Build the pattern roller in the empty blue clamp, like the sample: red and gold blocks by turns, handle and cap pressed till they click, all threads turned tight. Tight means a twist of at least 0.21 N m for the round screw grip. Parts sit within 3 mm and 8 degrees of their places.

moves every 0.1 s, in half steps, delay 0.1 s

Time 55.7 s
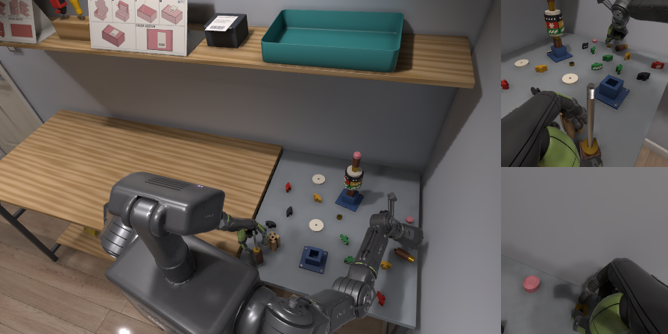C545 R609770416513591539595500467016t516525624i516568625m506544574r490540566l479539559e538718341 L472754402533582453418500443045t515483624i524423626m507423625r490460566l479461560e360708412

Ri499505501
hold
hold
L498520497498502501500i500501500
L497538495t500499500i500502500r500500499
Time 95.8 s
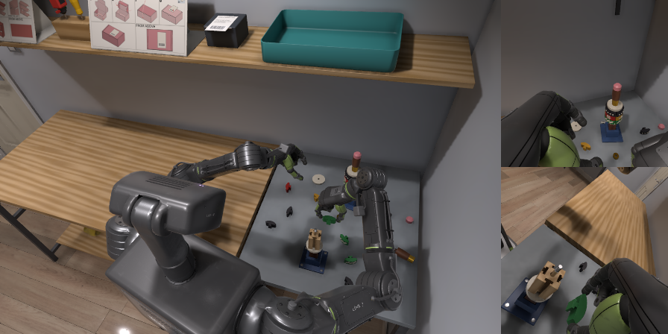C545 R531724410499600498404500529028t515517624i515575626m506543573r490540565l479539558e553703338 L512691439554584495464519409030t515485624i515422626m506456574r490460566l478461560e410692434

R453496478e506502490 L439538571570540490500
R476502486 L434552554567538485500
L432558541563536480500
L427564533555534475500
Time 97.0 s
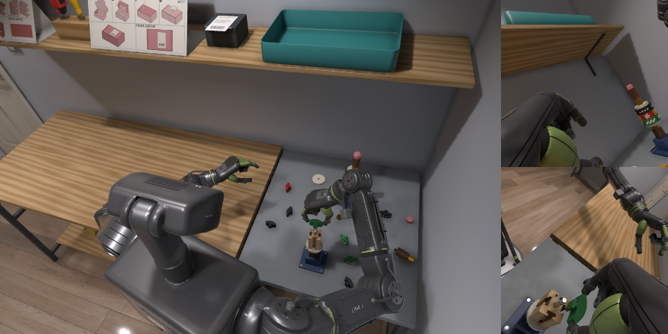C545 R524723407499600497404499527028t515517624i515575626m506543573r490540565l479539558e554703337 L472721460579557523450581471030t515485624i515422626m506456574r490460566l478461560e355709408

hold
L501498497
hold
hold
R502500496 L501498495
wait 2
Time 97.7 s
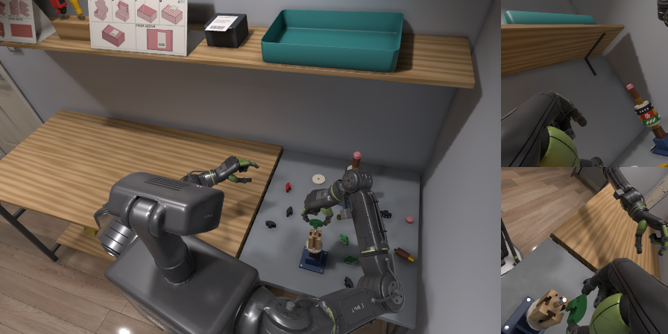C545 R524723407499600497404499527028t515517624i515575626m506543573r490540565l479539558e554703336 L472721460579557523450581471030t515485624i515422626m506456574r490460566l478461560e355709408

L501498497
hold
hold
R500502496498500501500
R500508496497500502500
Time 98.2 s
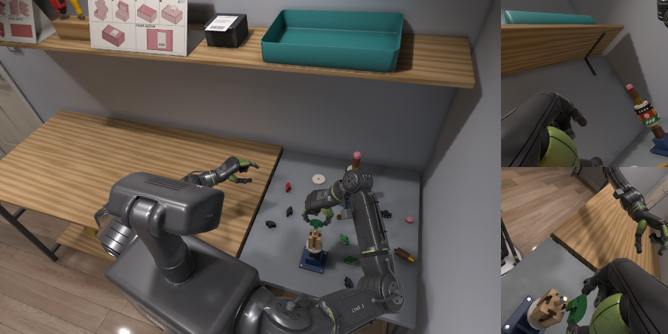C545 R524724407498600497404499527028t515517624i515575626m506543573r490540565l479539558e554703336 L472721460579557523450581471030t515485624i515422626m506456574r490460566l478461560e355709408

R500510496
R501506497
R501504497
R499504498
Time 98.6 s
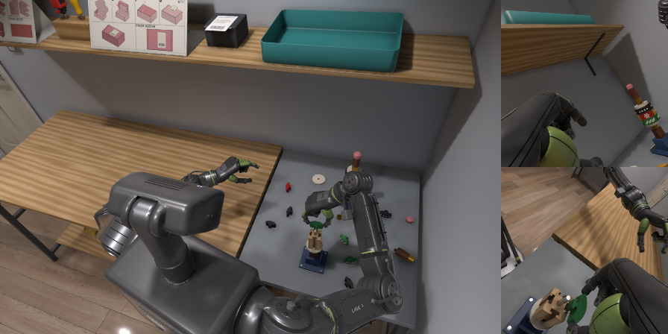C545 R524726407498600496404499527028t515517624i515575626m506543573r490540565l479539558e553704336 L472721460579557523450581471030t515485624i515422626m506456574r490460566l478461560e355709408

R499504498
R501500497
hold
hold
hold
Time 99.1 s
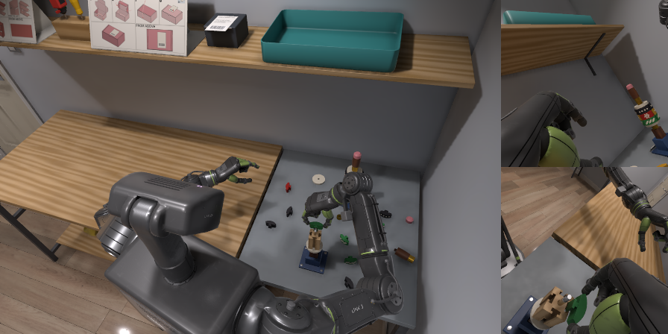C545 R524726407498600496404499527028t515517624i515575626m506543573r490540565l479539558e553704336 L472721460579557523450581471030t515485624i515422626m506456574r490460566l478461560e355709408

R499500498
R499502498
R501504497
R501506497
R501510497
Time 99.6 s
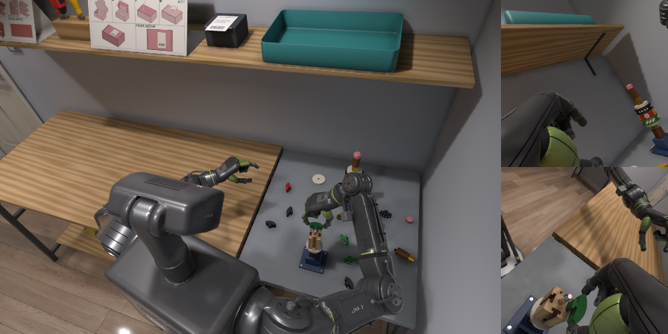C545 R524728407498600496404499527028t515517624i515575626m506543573r490540565l479539558e553705336 L472721460579557523450581471030t515485624i515422626m506456574r490460566l478461560e355709408

R501522497
R501534497
R500546496
R499550498
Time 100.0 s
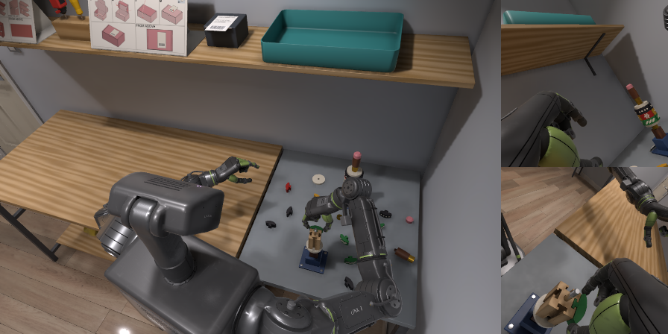C545 R524735407498600496404499527028t515517624i515575626m506543573r490540565l479539558e552707334 L472721460579557523450581471030t515485624i515422626m506456574r490460566l478461560e355709408

R501548497
R501538497
R501522497
R499506498
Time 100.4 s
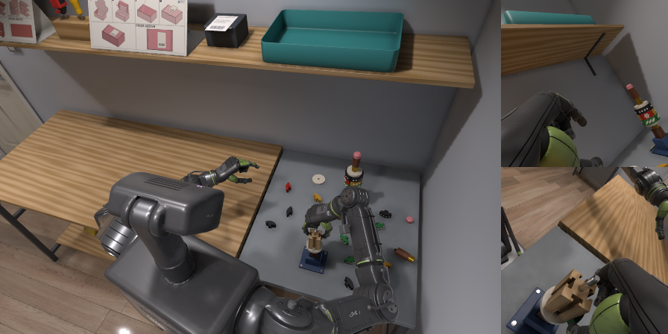C545 R525744407498600496404499527028t515517624i515575626m506543573r490540565l479539558e551710333 L472721460579557523450581471030t515485624i515422626m506456574r490460566l478461560e355709408

hold
hold
R501498497500502500500i500499500
R501496497t500501500
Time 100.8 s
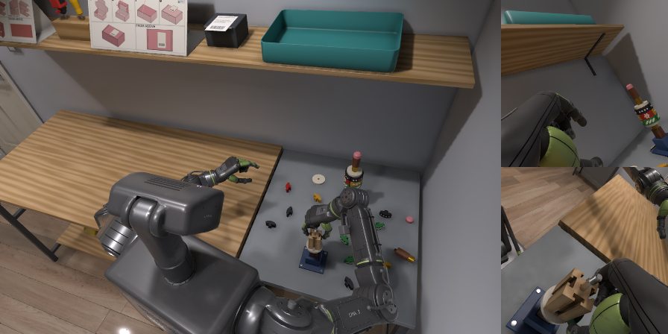C545 R524743407498600496404499528028t515517624i515575626m506543573r490540565l479539558e550710333 L472721460579557523450581471030t515485624i515422626m506456574r490460566l478461560e355709408

Rt500499500i500501500
R503496501t500496500i500503500
R509494516500504500500t500494500i500505500
R521494532498512501500t500493500i500509500m500500501r500500501l500500501
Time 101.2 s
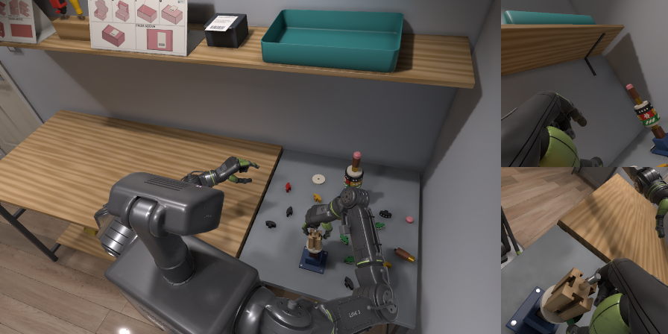C545 R525743408498600495404499529033t515513624i515578626m506543573r490540565l479539558e550710334 L472721460579557523450581471030t515485624i515422626m506456574r490460566l478461560e355709408

R543500542495538503500t500496500
R564508547493566504500i500504500m500500501
R577514541494580506500m500500501
R581518532494584506500
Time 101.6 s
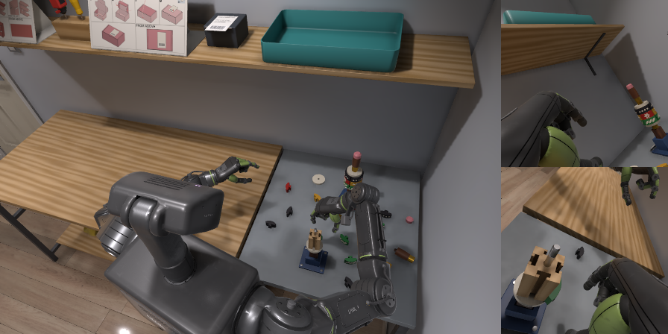C545 R537745418492599493424498565040t515509624i514585626m506543574r490540566l479539559e550709335 L472721460579557523450581471030t515485624i515422626m506456574r490460566l478461560e355709408

R579522526495586507500
R577524523495586507500
R577526518498586508500
R578524515500586509500
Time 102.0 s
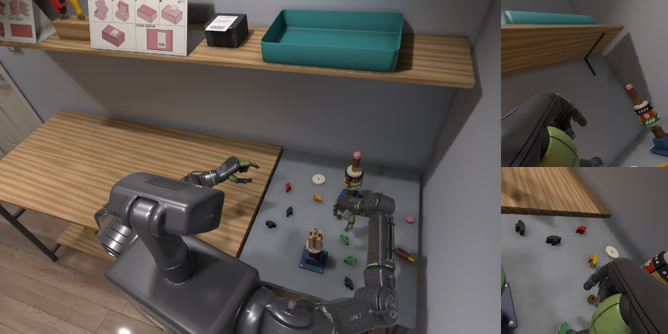C545 R554750424481598497478499597040t515509624i514585626m506543574r490540566l479539559e551711330 L472721460579557523450581471030t515485624i515422626m506456574r490460566l478461560e355709408

R575526515500586509500
R571528512500586509500
R568526510503586510500
R567528508505586509500
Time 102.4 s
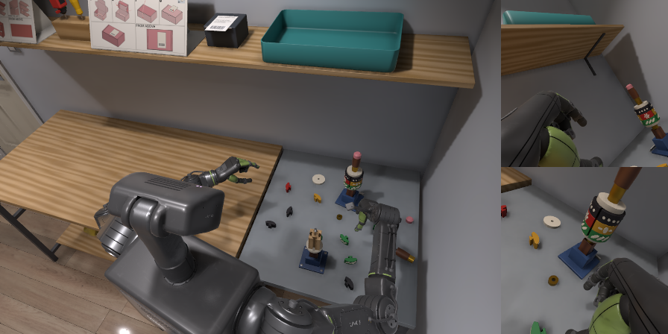C545 R569756427476596511540500592040t515509624i514585626m506543574r490540566l479539559e549715327 L472721460579557523449581471030t515485624i515422626m506456574r490460566l478461560e355709408

R564528507506586506500
R561528506507586505500
R554530506509586504500
R548532503509584504500
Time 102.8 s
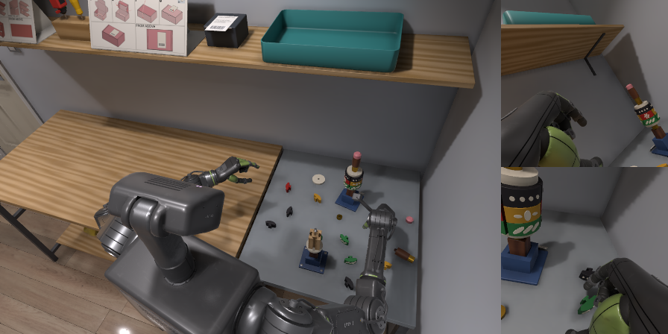C545 R583762430483594529586500551040t515509624i514585626m506543574r490540566l479539559e542720331 L472721460579557523449581471030t515485624i515422626m506456574r490460566l478461560e355709408

R535528501508568502500
R521520500506546499500
R508510498503524498500
R502502496
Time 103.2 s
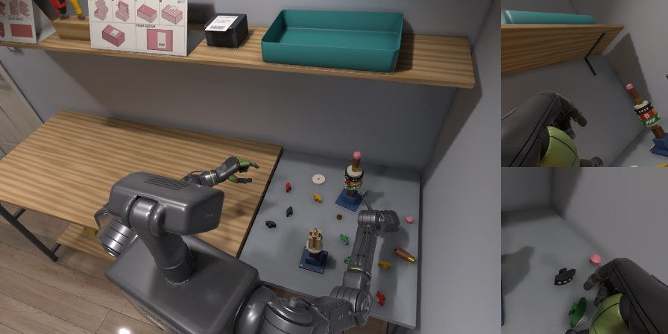C545 R588767431494592538599500517040t515509624i514585626m506543574r490540566l479539559e536722337 L472721460579557523450581471030t515485624i515422626m506456574r490460566l478461560e355709408

R501500497500502500500
R501498497
R501498497t500504500i500498500
R500508496
